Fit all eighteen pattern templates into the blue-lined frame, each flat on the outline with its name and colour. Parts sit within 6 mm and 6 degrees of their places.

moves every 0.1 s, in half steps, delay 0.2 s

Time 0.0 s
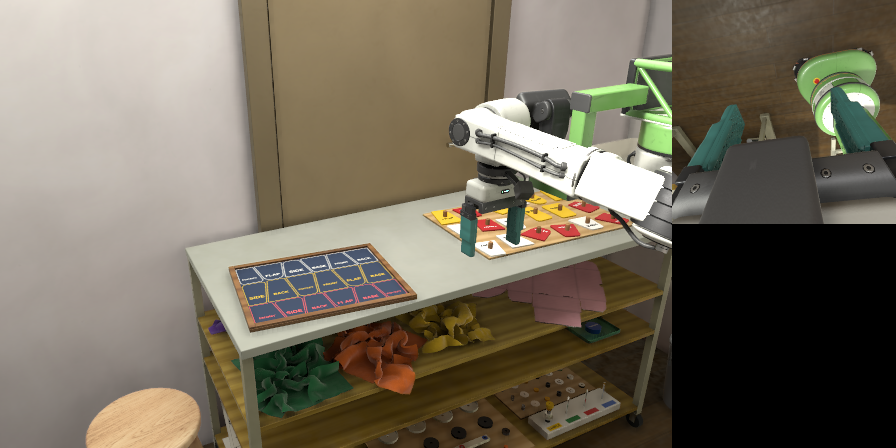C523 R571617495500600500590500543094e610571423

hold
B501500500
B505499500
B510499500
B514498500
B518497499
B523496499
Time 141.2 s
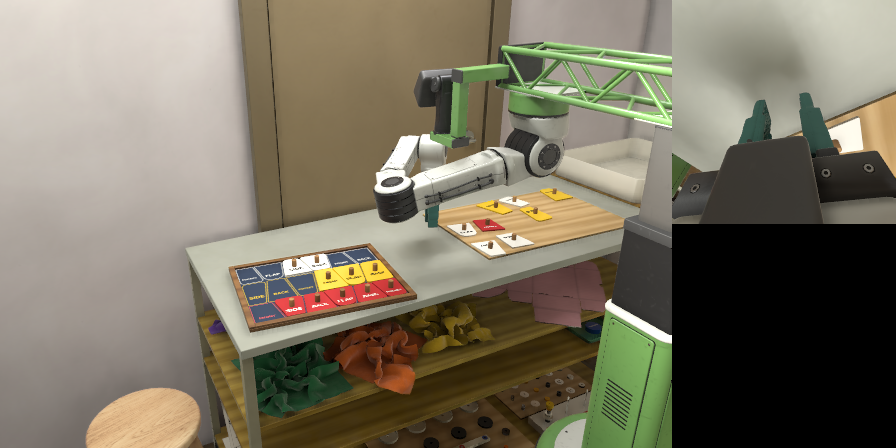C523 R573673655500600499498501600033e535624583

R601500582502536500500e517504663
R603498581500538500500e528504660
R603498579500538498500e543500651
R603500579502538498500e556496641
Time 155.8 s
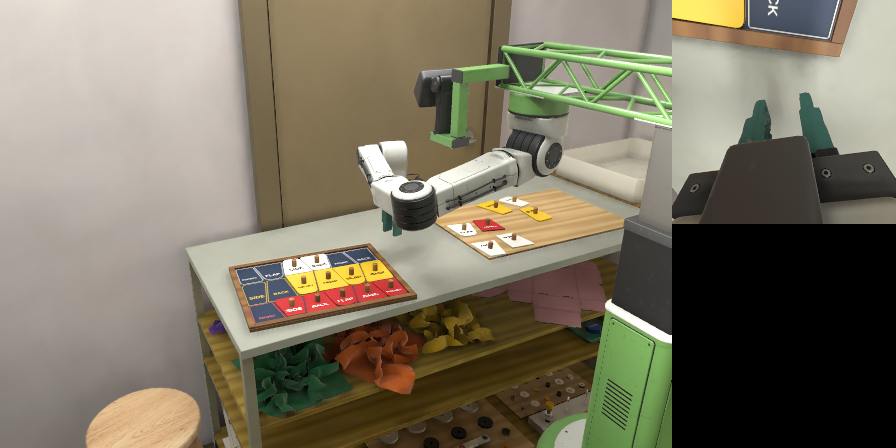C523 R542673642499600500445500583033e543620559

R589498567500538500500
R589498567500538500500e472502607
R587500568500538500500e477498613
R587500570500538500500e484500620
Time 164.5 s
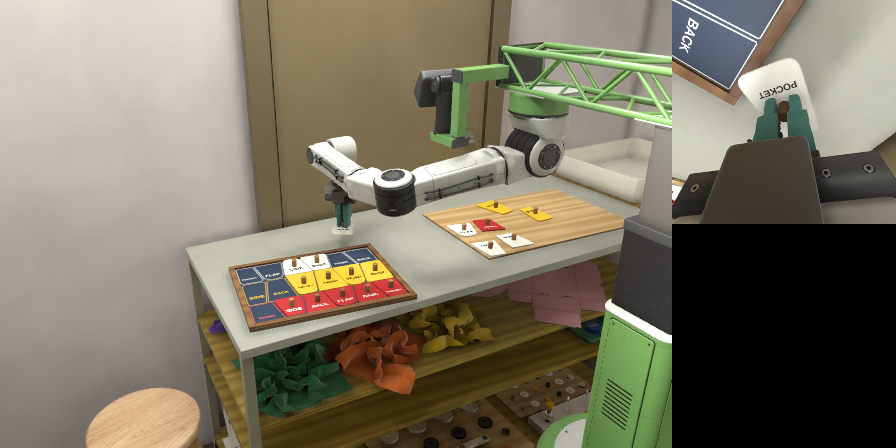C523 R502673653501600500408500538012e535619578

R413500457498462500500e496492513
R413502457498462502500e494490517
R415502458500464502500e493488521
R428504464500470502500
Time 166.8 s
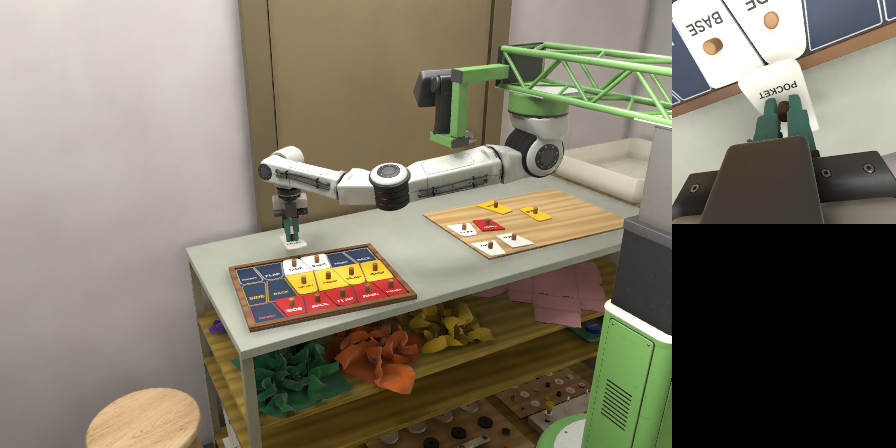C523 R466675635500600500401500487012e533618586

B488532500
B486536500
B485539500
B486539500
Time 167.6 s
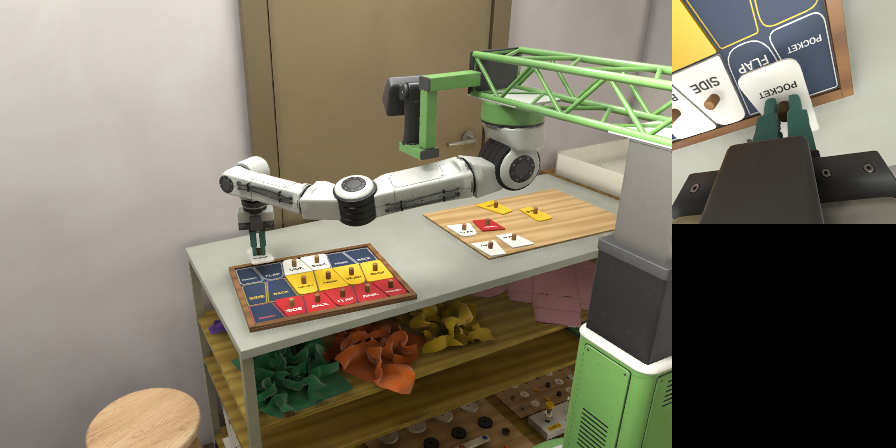C523 R444675613500600500401500487012e511618564

B495514500
hold
hold
hold
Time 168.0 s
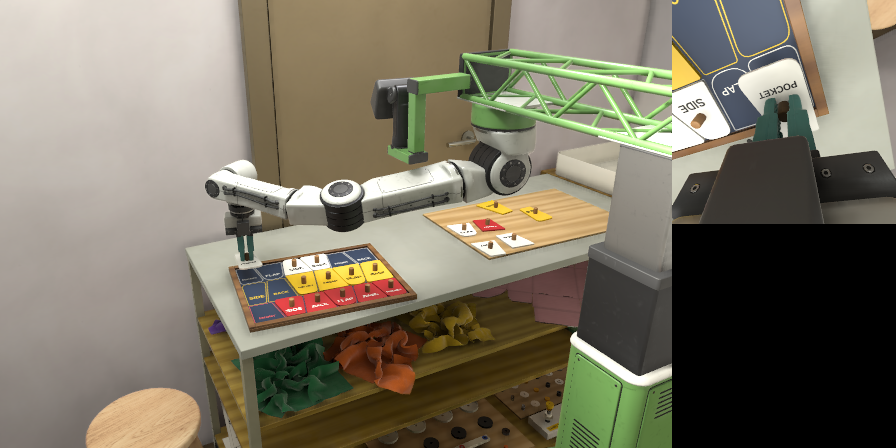C523 R438675607500600500401500487012e504618557

hold
hold
hold
R500516498
R500534498
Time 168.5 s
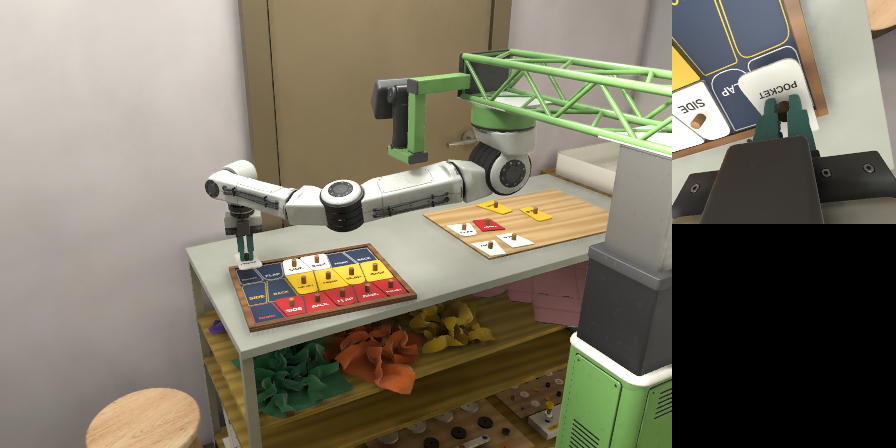C523 R438675607500600500401500487012e504618557

R500540498
R500532500
R500526500
R500520500
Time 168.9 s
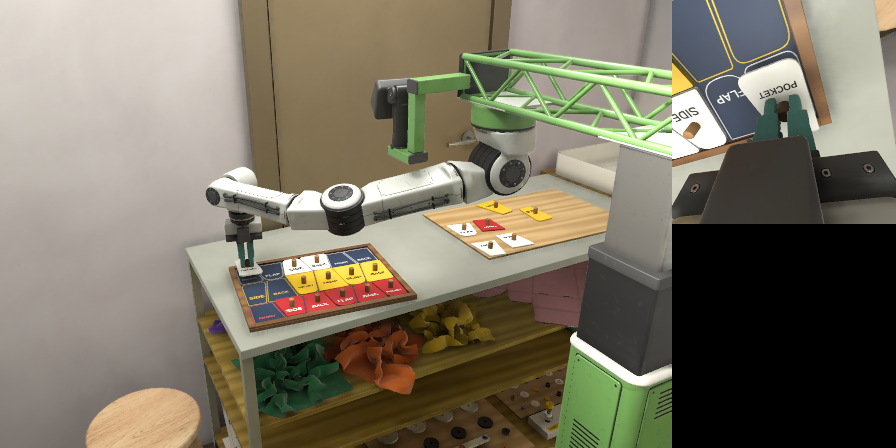C523 R438681606501600500401501487012e504621557

R500512498
R500508500
hold
hold
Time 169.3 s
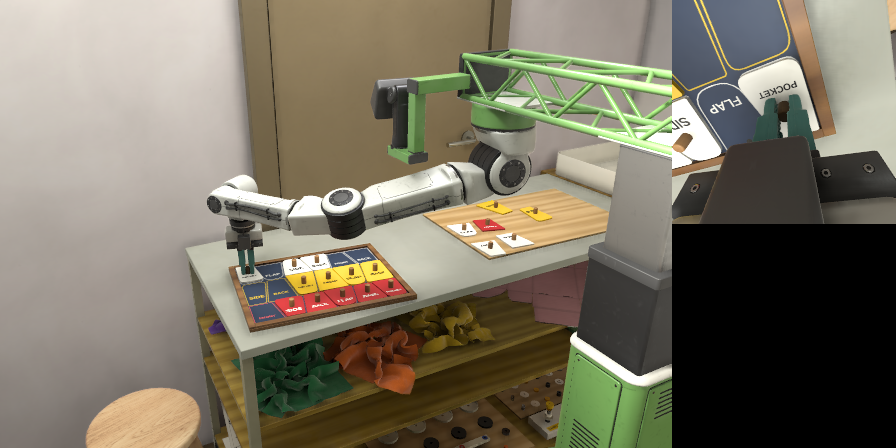C523 R438685607500600500401500487012e505624558

hold
R500500500500500500521
hold
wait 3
R502500500
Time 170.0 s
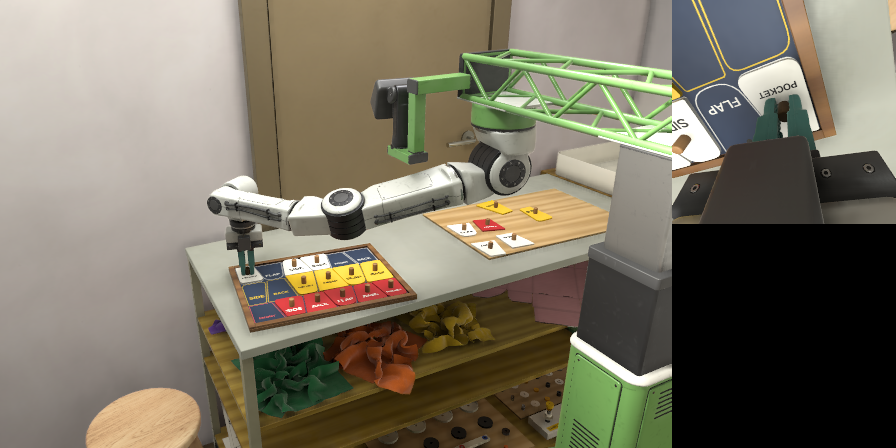C523 R438686607500600500401500487014e505624558

hold
hold
hold
hold
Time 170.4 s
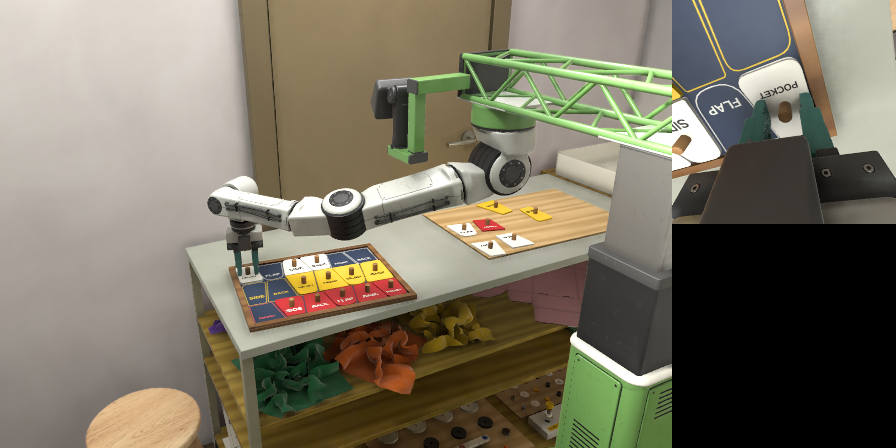C523 R438686607500600500401500487033e505624558

R500488500
R502476500
R509462503500502500500
R521452507500508500500
R547452519500518500500e505486467
R575462529500528500500e508496460
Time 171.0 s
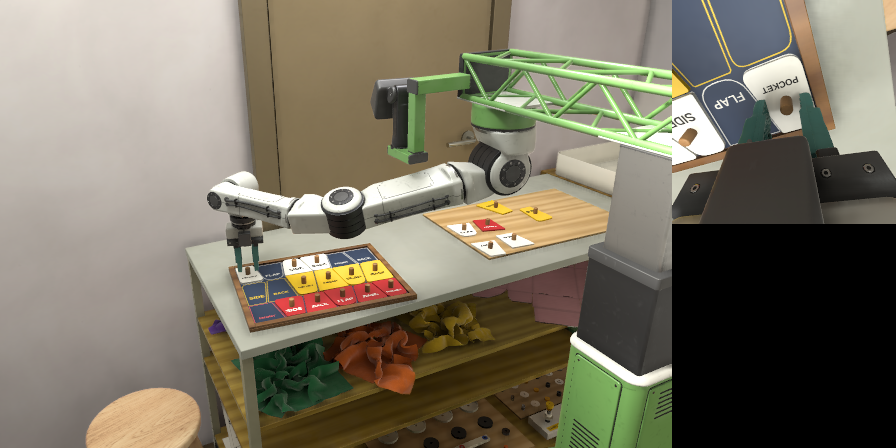C523 R439681607500600500401500487033e505623557

R594478532500534500500e512506458
R602492535500538498500e513516466
R609498536500540498500e512516472
R609500536500540498500e511516478
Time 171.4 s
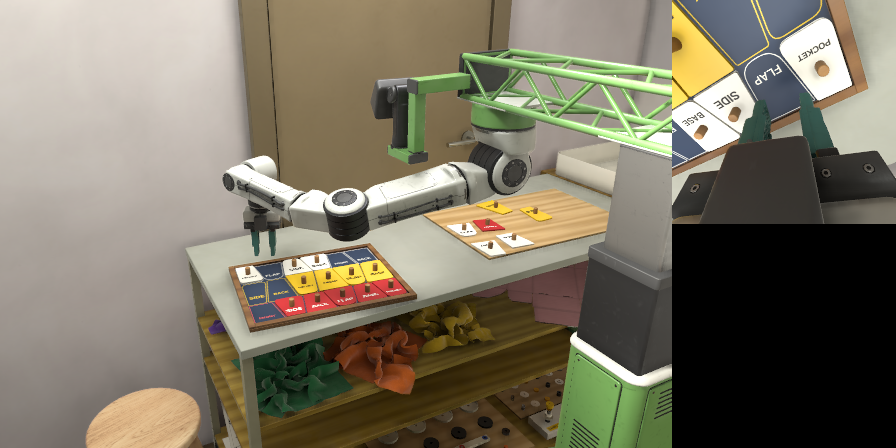C523 R453673612499600500400499506033e506621549

R608500532502538498500e510518484
R610500532500538498500e507516491
R612500532500540498500e504514499
R610500532500540498500e501506504
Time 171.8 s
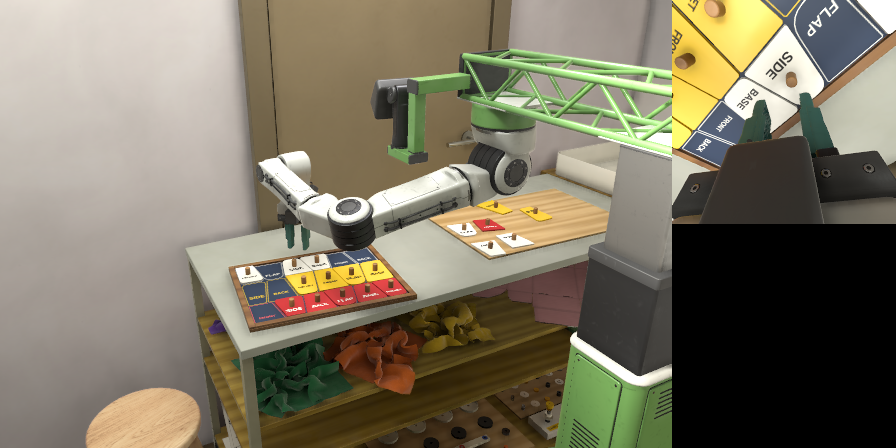C523 R475673619500600500406499534033e508625544

R609500528500540498500e494484503
R611500526500540500500e491480509
R613500523500540498500e493496517
R613500523500538498500e492506528
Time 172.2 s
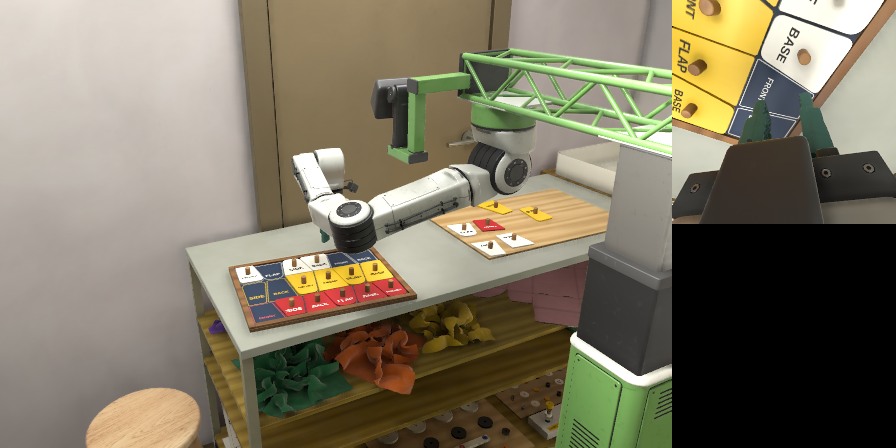C523 R499673625500600500420500560033e508625544

R611500524500538498500e490506538
R610500520500540498500e489506546
R610498518500540500500e488504554
R610498518500538500500e488502567
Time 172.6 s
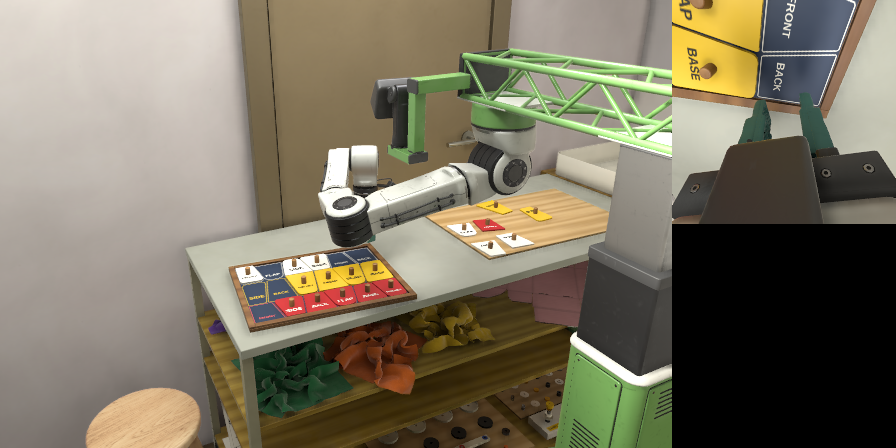C523 R523673630500600500440500580033e507625550

R612500515500538498500e483476573
R611500514500538498500e487472589
R611498512500538500500e493490598
R613500511500540500500e503508611
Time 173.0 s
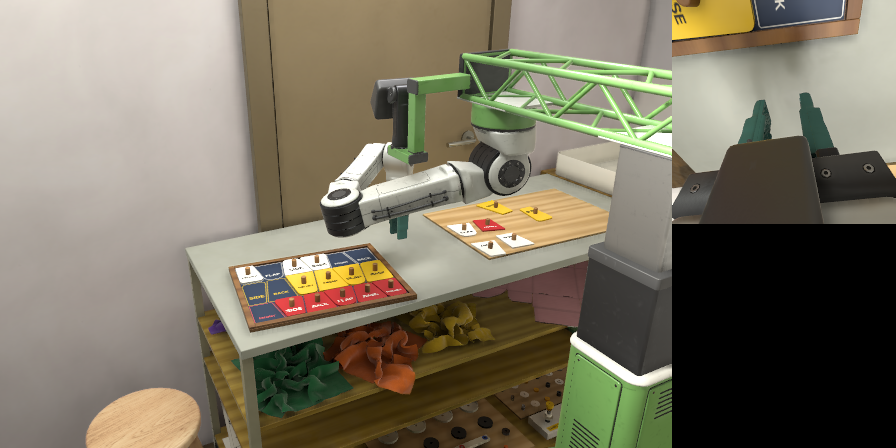C523 R546673634500600500466500594033e504623564

R613500509500540498500e514508621
R612500507500538498500
R612500505500538498500
R612502505500538500500
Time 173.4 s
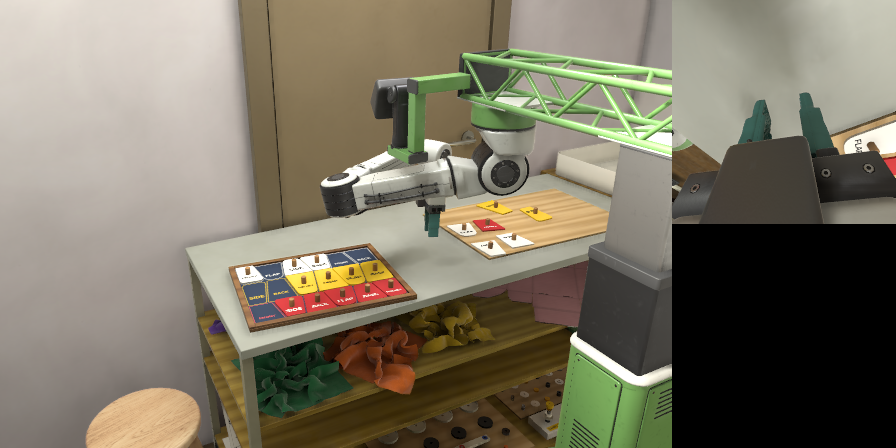C523 R571673636500600500495500600033e504622588

R610506504500538500500
R608512502500538500500e574514626
R593516502502532498500e572512600
R575518501502526498500e562512574
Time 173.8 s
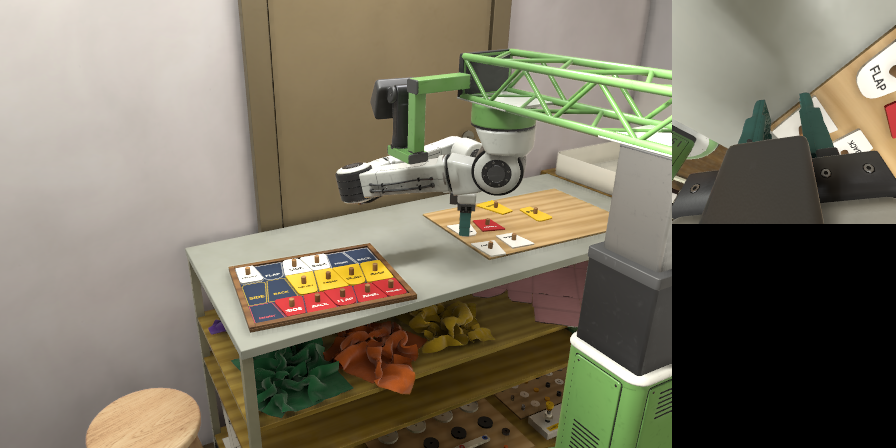C523 R594674637499600500523500597033e515626617

R546514499500516500500
R524510500500508500500
R508504499
hold
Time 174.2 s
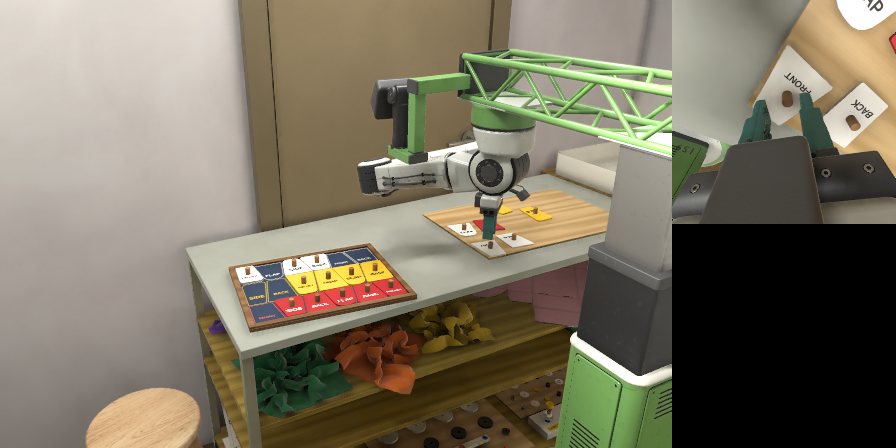C523 R611677637500600500542500591033e529628635

R500500500
hold
hold
R500510500
R500522500
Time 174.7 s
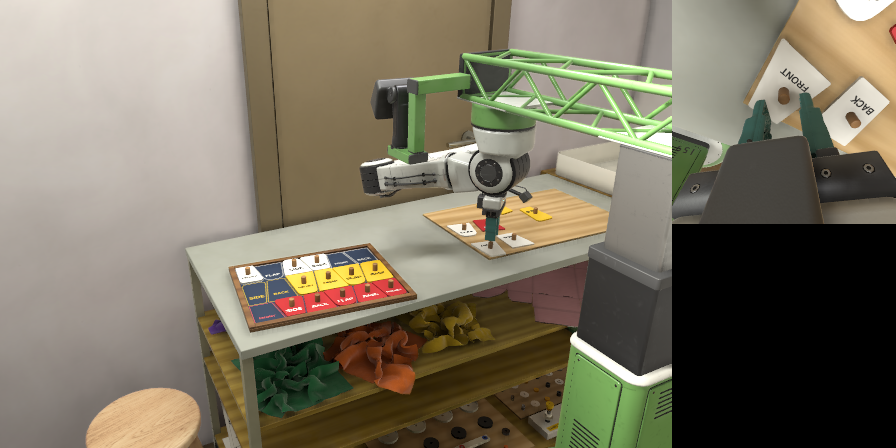C523 R612678637500600500543500591033e530629635

R500528500
R500530500
R500524502
R500514500
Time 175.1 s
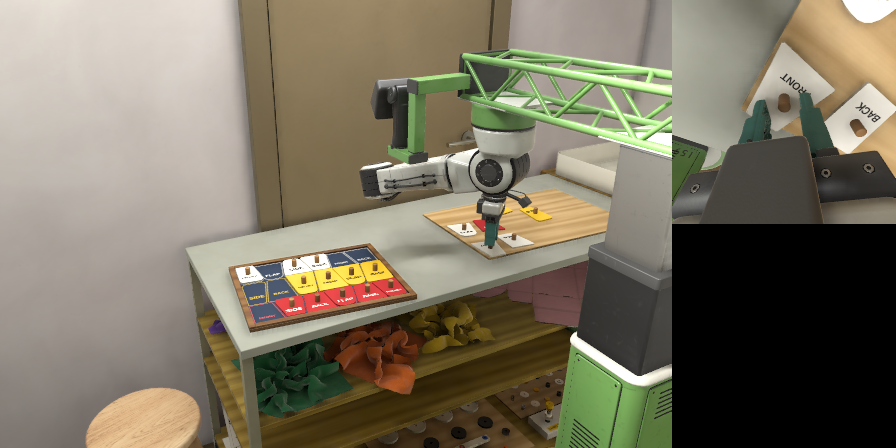C523 R612683637500600500542500591033e530631634

R500506500
hold
hold
hold
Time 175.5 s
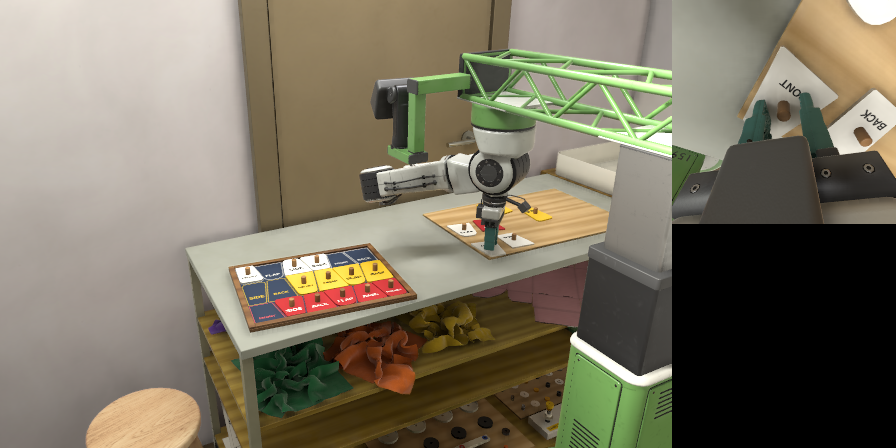C523 R612686637500600500542500591033e529633633

R500500498500500500467
hold
hold
R502498500
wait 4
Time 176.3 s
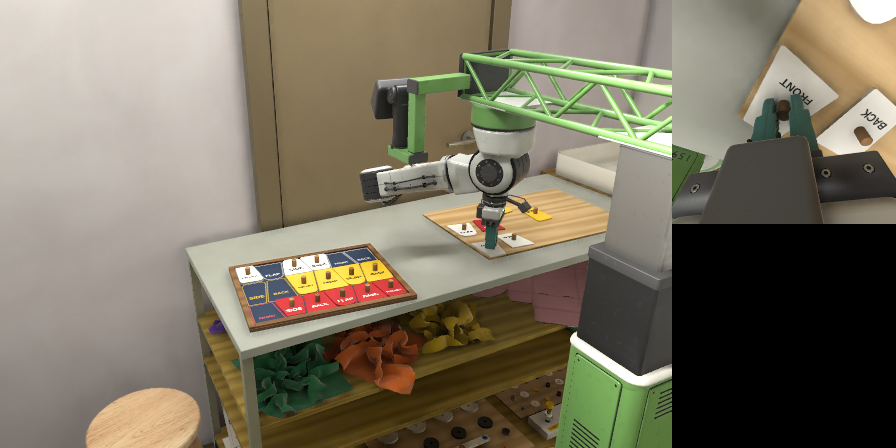C523 R612686637500600500542500591013e530633633

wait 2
R500488500
R498476500500502500500
R494462501500506500500
R486454500500512500500
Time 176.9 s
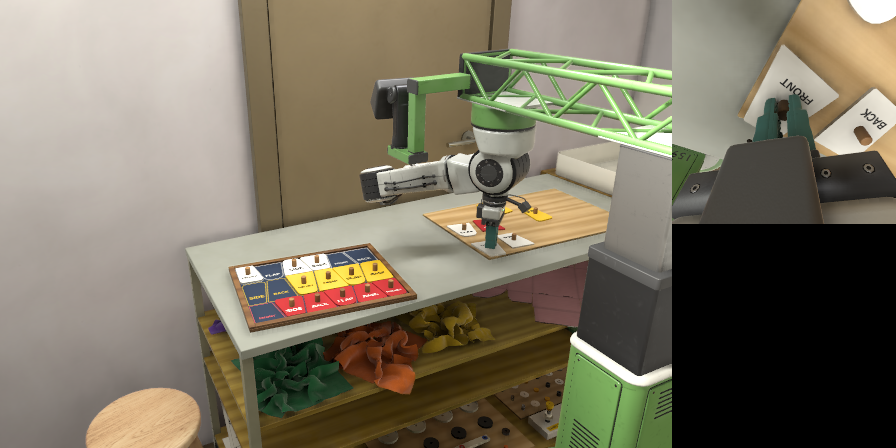C523 R612685637500600500542500591012e530633633

R466456501500526500500e467454481
R446464502500542500500
R433476500500554500500
R427490499498558500500
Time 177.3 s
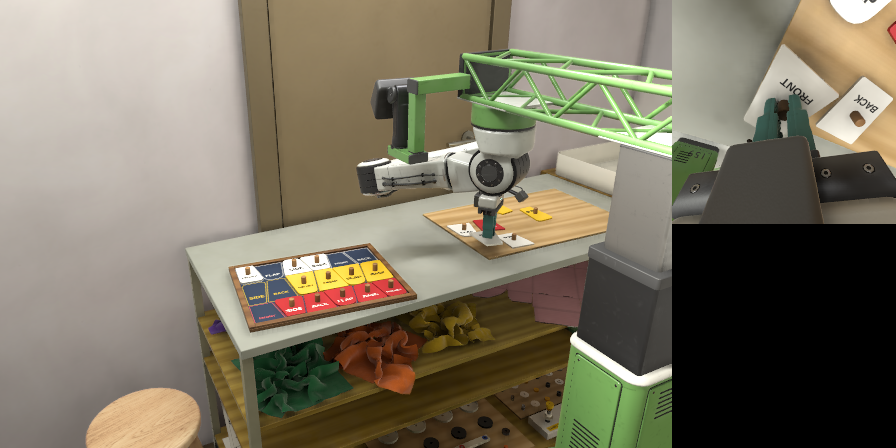C523 R608676637500600501552500586012e526626632

R423498500498560500500
R423500500500560502500
R425500499500560502500e455468414
R425500499500560500500e464482408
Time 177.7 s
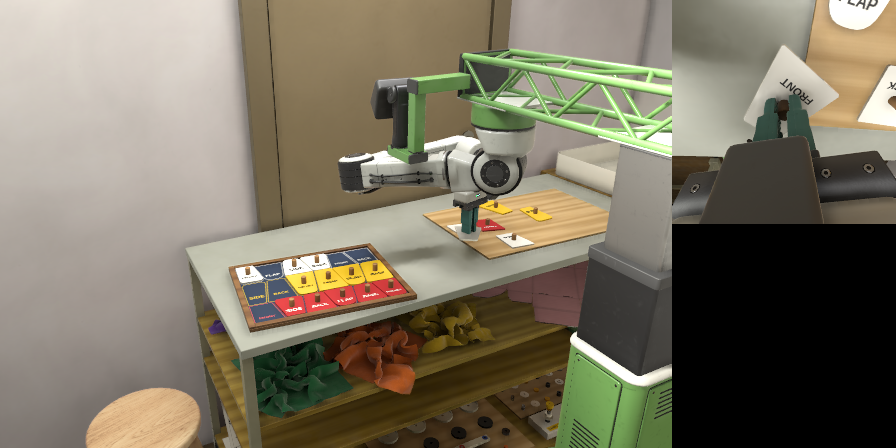C523 R593673638501600500582500557012e513619616

R425498497500560500500e469498404
R424498495500560500500e478504406
R424500495500560502500e485508413
R424500495500560502500e489508417
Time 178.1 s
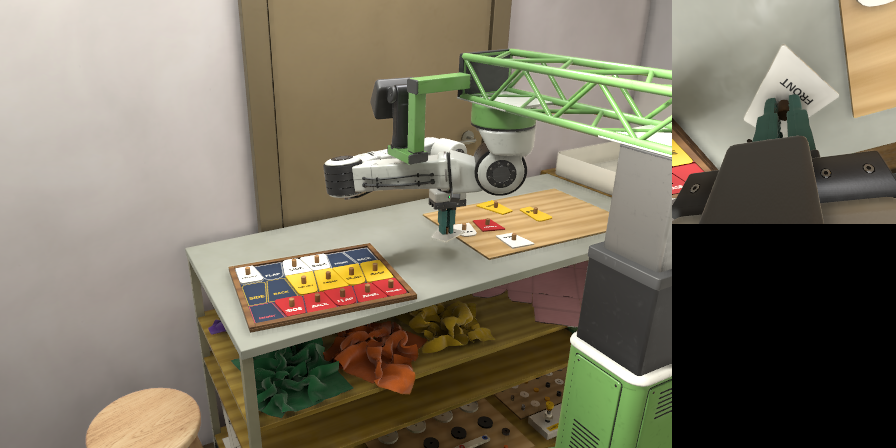C523 R576673637500600500599500517012e505615596

R426500495500562500500e494506420
R426500493500562500500e497498424
R426500491500560502500e499498429
R424498491500560502500e502500433
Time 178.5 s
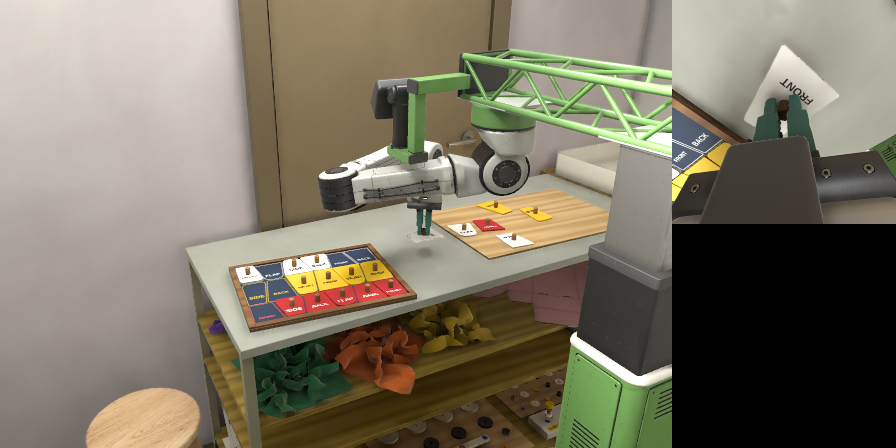C523 R560673636500600500596500473012e502617577

R424498493500562500500e505504441
R426498491500562500500e508506446
R427500489500560500500e509506450
R426500489500560502500
